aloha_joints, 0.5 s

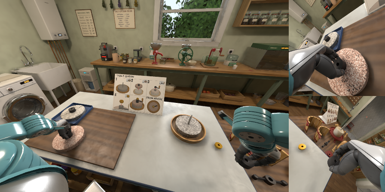R joints 114 25 -114 111 80 -101 146, 459 -178 178, 0 0 -100, 43 -90 0, 33, tips 14 22 124, 24 69 125, 6 71 125. L joints 95 133 -118 123 -145 48 -107, 186 613 61, 0 0 -100, -54 -84 0, 33, tips 16 -23 124, 24 -70 125, 5 -70 125. Torso joints 347. Base. Head 32 34. Camera 131 48 562, 70 44 -56, 53 -85 0
[1.657, 2.316, -2.055, 2.154, -2.526, 0.846, -1.868, 0.34, 0.016, -0.023, 0.124, 0.024, -0.070, 0.125, 0.005, -0.070, 0.125, 1.985, 0.441, -1.984, 1.936, 1.391, -1.759, 2.553, 0.35, 0.014, 0.022, 0.124, 0.024, 0.069, 0.125, 0.006, 0.071, 0.125, 0.347, 0.000, 0.000, 0.000, 0.557, 0.592]

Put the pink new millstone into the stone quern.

[1.628, 2.330, -2.002, 2.183, -2.493, 0.863, -1.882, 0.19, 0.020, -0.063, 0.108, 0.021, -0.049, 0.119, 0.005, -0.051, 0.117, 1.986, 0.446, -1.985, 1.941, 1.389, -1.759, 2.555, 0.19, 0.016, 0.053, 0.113, 0.022, 0.053, 0.120, 0.006, 0.055, 0.119, 0.347, 0.000, 0.000, 0.000, 0.557, 0.592]
